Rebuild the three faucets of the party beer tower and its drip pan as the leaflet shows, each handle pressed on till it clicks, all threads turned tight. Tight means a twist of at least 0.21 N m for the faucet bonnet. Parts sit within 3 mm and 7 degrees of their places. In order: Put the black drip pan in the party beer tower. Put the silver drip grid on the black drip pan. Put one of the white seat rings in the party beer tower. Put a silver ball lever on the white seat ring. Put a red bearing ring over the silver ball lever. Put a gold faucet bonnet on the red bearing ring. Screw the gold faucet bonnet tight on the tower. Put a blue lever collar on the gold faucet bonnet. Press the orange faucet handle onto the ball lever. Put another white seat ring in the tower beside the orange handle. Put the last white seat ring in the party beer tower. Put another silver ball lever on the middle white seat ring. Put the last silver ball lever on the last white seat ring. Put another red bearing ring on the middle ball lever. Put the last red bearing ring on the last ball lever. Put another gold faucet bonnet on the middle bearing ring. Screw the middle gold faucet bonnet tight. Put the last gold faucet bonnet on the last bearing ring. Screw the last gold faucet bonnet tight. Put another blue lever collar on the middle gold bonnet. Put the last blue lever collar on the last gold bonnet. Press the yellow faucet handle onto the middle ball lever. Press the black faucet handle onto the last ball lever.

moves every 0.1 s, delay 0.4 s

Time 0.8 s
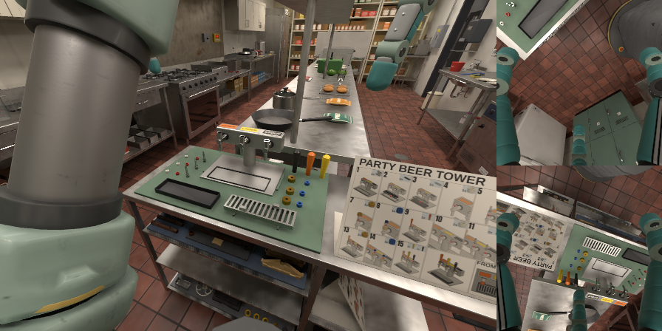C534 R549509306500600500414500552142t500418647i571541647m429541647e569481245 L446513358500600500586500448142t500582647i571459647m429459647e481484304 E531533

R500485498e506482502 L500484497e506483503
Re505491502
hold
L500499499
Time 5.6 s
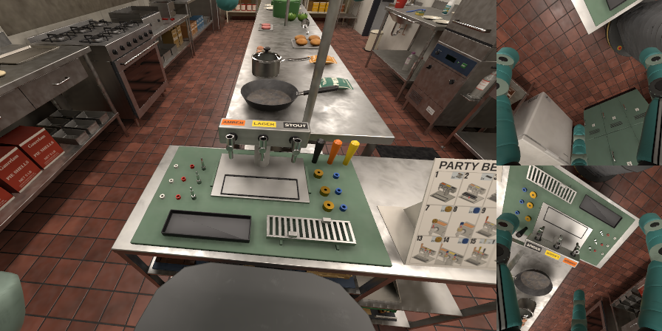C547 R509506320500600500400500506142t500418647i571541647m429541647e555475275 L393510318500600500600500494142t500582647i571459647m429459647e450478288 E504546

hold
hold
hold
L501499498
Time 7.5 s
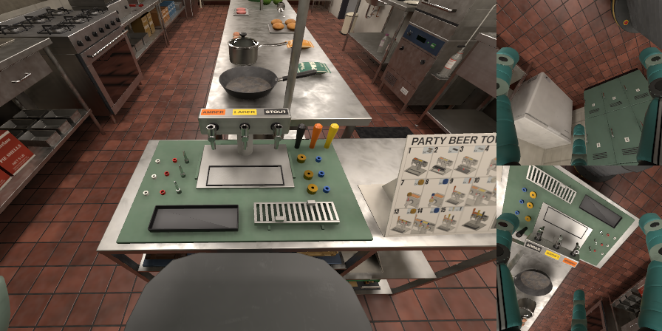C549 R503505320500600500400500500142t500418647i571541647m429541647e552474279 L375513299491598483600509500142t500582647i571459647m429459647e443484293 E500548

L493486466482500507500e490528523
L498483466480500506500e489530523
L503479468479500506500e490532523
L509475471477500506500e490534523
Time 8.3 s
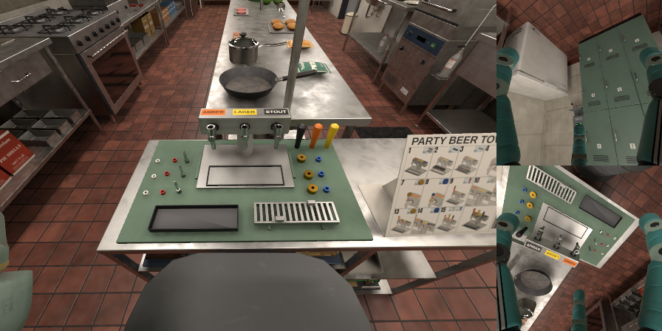C549 R503505320500600500400500500142t500418647i571541647m429541647e553474279 L368506277477582447597523493142t500582647i571459647m429459647e437500307 E500548

L540465498472498504500e490545518
L547467506471497504500e489547516
L553470514471496504500e491549514
L559475521470494503500e491549512
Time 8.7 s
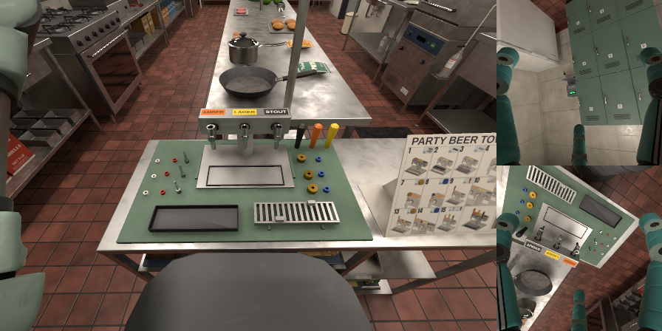C549 R503505320500600500400500500142t500418647i571541647m429541647e553474279 L375495269473561425596526487142t500582647i571459647m429459647e433512314 E500548

L564481526470492501500e488551509
L568492526470485496500e476555503
L568506521475475491500e461552495
L562519512484465488500e447546485
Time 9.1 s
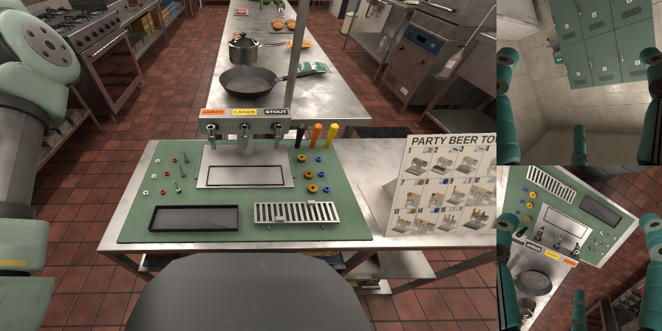C549 R503505320500600500400500500142t500418647i571541647m429541647e552474278 L391483272473531409595525481142t500582647i571459647m429459647e430528320 E500548

L553528504494461492500e438534476
L543532498502462502500e434521468
L536531493506464514500e435506463
L532528490508463522500e438493458
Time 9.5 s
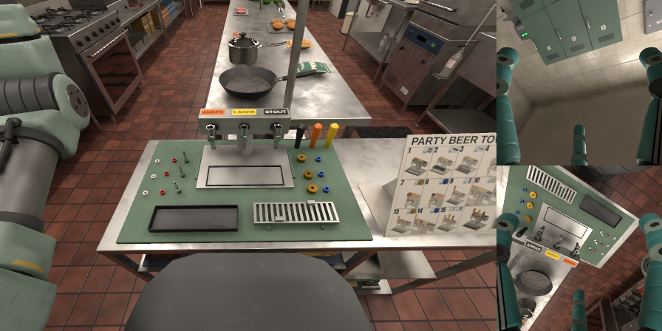C549 R503505320500600500400500500142t500418647i571541647m429541647e552474278 L414480280493500400599515493142t500582647i571459647m429459647e423546321 E500548

L530525491512459526500e442480454
L530525497516456526500e448472452
L531527507520456527500e460467457
L535532519520462527500e474468467
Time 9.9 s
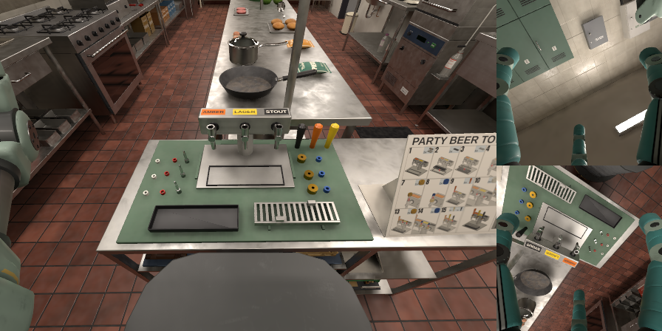C549 R503505320500600500400500500142t500418647i571541647m429541647e553474278 L430491281535501406592518535142t500582647i571459647m429459647e402555312 E500548

L538536528518472528500e491470484
L540539531515482527500e501471494
L537540530512488526500e508473502
L531541527511491525500e509476503
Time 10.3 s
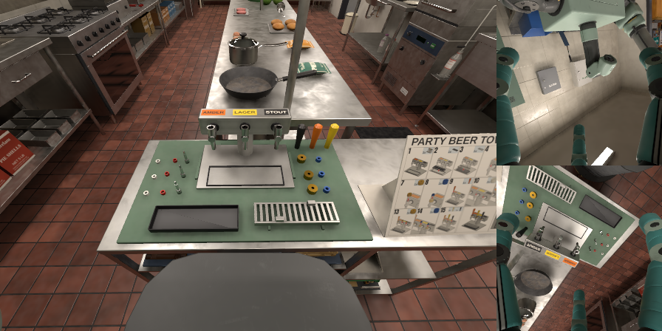C549 R503505320500600500400500500142t500418647i571541647m429541647e553474279 L441502282571532437555531578142t500582647i571459647m429459647e383547296 E500548

L524540525511493524500e509478503
L517538522511494524500e509478502
L512535521511495523500e509478501
L507533520511495522500e508480500
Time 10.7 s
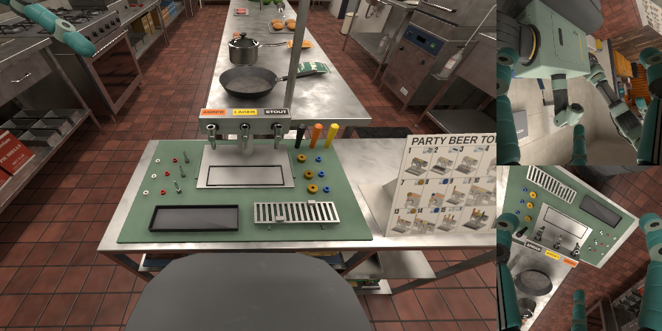C549 R503505321500600500400500500142t500418647i571541647m429541647e553474279 L454517294567563461527529592142t500582647i571459647m429459647e382536292 E500548

L504530519511496521500e508480499
L500527518510496520500e507481498
L497524516510497518500e507482498
L495521514509497517500e506485498
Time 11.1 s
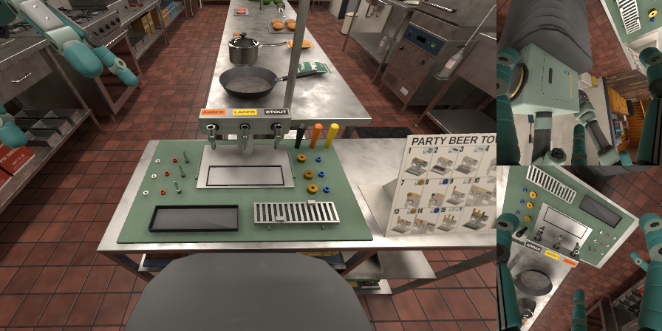C549 R503505320500600500400500500142t500418647i571541647m429541647e553474279 L459531302548584474513523596142t500582647i571459647m429459647e385529293 E500548

L493518513508498516500e505486498
L492516511507498514500e505487498
L492513510507499513500e505488498
L493511508506499511500e504490498
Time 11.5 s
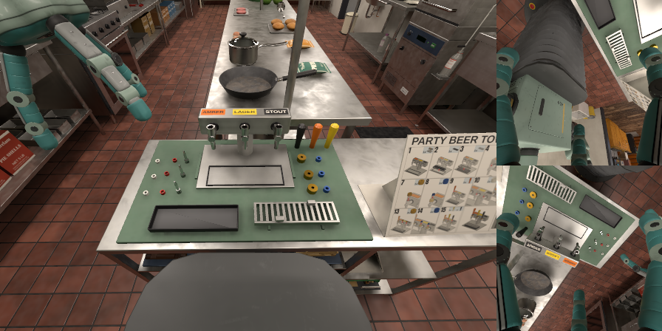C549 R503505320500600500400500500142t500418647i571541647m429541647e552474278 L458541309528595486505514599142t500582647i571459647m429459647e387522292 E500548

L494509507505499510500
L494506506504499508500
L495505504503500507500
L496503503503500505500
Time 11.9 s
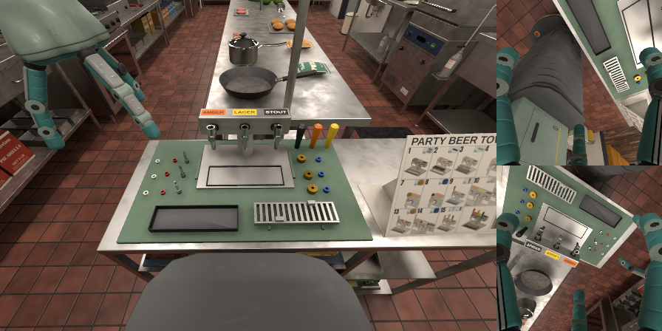C549 R503505320500600500400500500142t500418647i571541647m429541647e553474279 L454547314512599494501506600142t500582647i571459647m429459647e389518292 E500548

L498501501502500504500
hold
hold
hold
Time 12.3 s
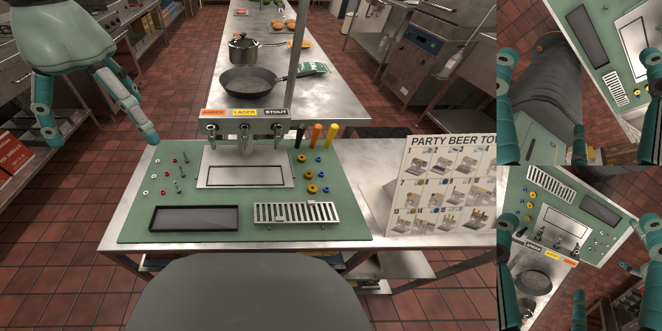C549 R503505320500600500400500500142t500418647i571541647m429541647e553474279 L451550316502600499500501600142t500582647i571459647m429459647e390515291 E500548

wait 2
L502498498
L502498497
hold
L502498498
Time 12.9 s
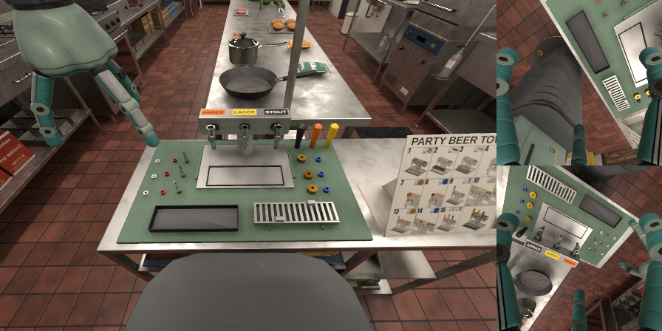C549 R503505320500600500400500500142t500418647i571541647m429541647e553474279 L451550317500600500500500600142t500582647i571459647m429459647e390514291 E500548

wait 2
R506508499t500508500i493496500m507496500 L501508499t500495500i496503500m504503500
R511519499t500512500i490494500m510494500 L501519499
R519537499t500511500i490494500m510494500 L501537499t500495500i496502500m504502500
R526551499t500507500i496497500m504497500 L502551499t500496500i496502500m504502500
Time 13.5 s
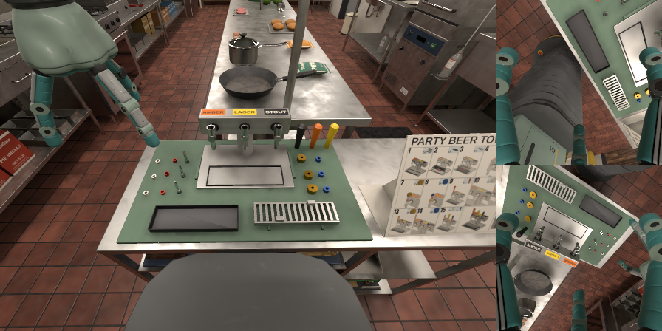C549 R503505320500600500400500500142t500418647i571541647m429541647e553474279 L451550317500600500500500600142t500582647i571459647m429459647e390514291 E500548

R530560499t500503502i493496502m507496502 L502561499i496502500m504502500
R531563498500499500500t500497500i498499500m502499500 L502564499t500497500
R530563498500493500500t500499499 L501564498t500496501i493504502m507504502
R530564497500485500500t500501499 L500564498t500499500i500500499m500500499
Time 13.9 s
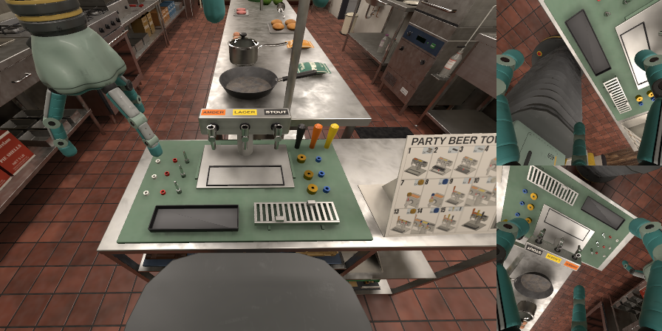C549 R507513321500600500400500500124t500430647i561535647m439535647e559475281 L451558317500600500500500600137t500577647i567462647m433462647e390518292 E500548

R530563498500476501500t500505500i496498500m504498500 L500563498t500497501i493504501m507504501
R531564498500469501500t500515501i482490501m518490501 L501564499t500502499i502499499m498499499
R531563499500465500500t500504500i496498500m504498500 L501564499t500501499i503498499m497498499
R531564498500463500500t500498499i505503499m495503499 L501563498
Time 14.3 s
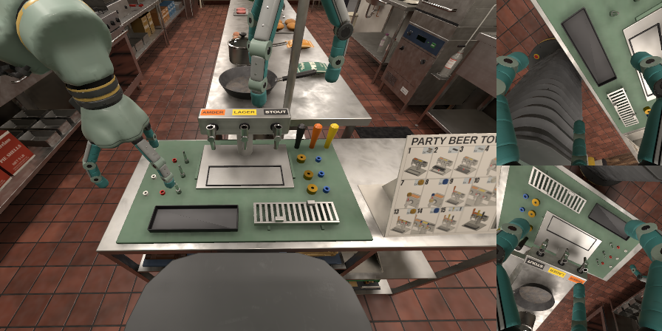C549 R517535320501600500400501496120t500430647i558533647m442533647e577482287 L451580317500600500500500600126t500572647i561465648m439465648e386532295 E500548

R531563498500463500500 L501560498
R530564498500463500500i507504499m493504499 L500554498
R530563498500464500500e526536511 L500542499
R530564498500464500500e524535509 L500528499
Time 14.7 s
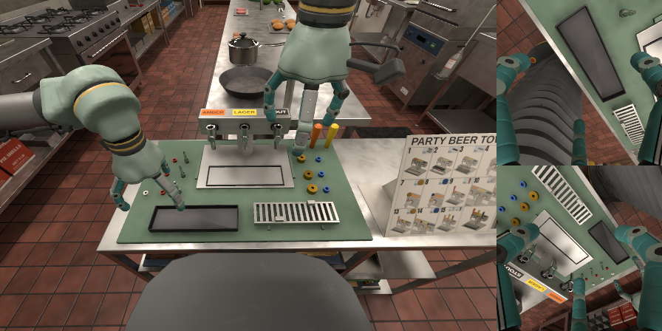C549 R527557320500600500408500461099t500439648i548528648m452528648e591493294 L451603317500600500500500600127t500573647i562465647m438465647e384545297 E500548

R529564498500464500500 L501514499
R529564498500463500500 L501505498
R529564498500463500500
R528563498501464500500
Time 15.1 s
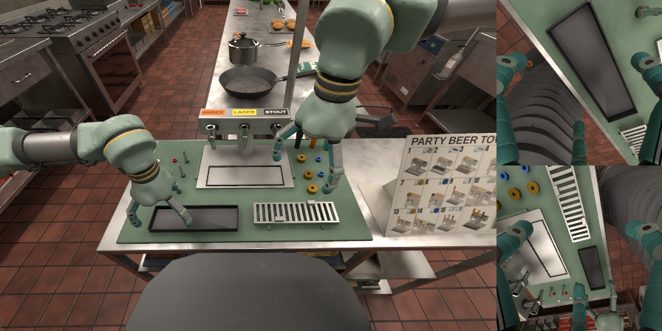C549 R537580320500600500434500425117t500433647i558533647m443533647e602506299 L451621316500600500500500600130t500573646i563464646m437464646e384557297 E500548

R525561498501469500500
R521556498501475500500
R514543498500484500500e506524505
R508530498e501516505
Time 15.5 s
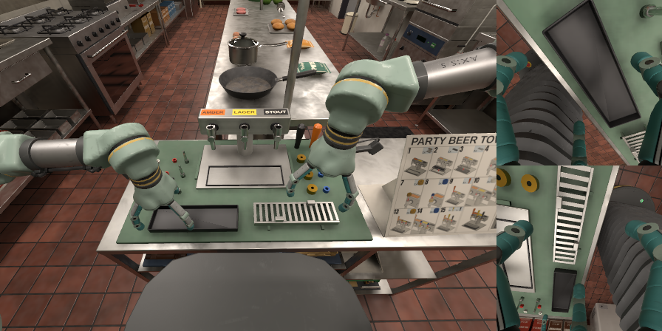C549 R547602320500600499472499404117t500433646i558533647m442533647e610518301 L451624316500600500500500600130t500573646i563464646m437464646e384560297 E500548

R503515499
hold
hold
hold
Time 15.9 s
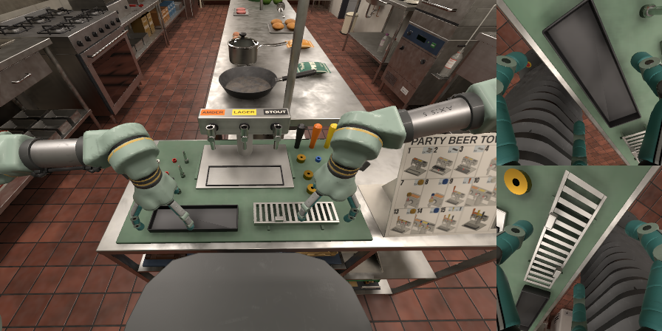C549 R553621320500600499500499400117t500433646i558533647m442533647e614530303 L451623316500600500500500600130t500573646i563464646m437464646e383559297 E500548

hold
hold
R500498498 L499499500
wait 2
R500498499
hold
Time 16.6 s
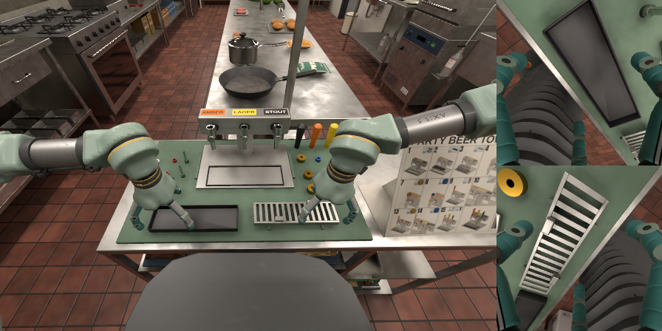C549 R554624320500600499501499400117t500433646i558533647m442533647e614532303 L451623316500600500500500600130t500573646i563464646m437464646e384559297 E500548

hold
R498504501 L500503500500499499500
R497510502501500500500 L501508501
R497520502 L501516501
R498527501 L501521501
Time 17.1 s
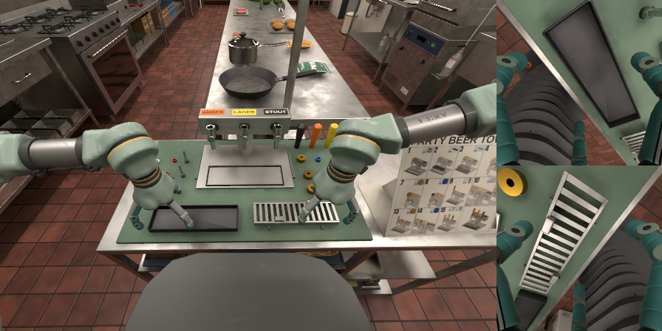C549 R554623320500600499500499400117t500433646i558533647m442533647e614531303 L450623317500600500500500600130t500573646i563464646m437464646e383559297 E500548

R499529499e498527508 L500525500e503511501
R500527499e500529506 L500525499
R501520499e502524503 L500523498
R501513499 L500520498
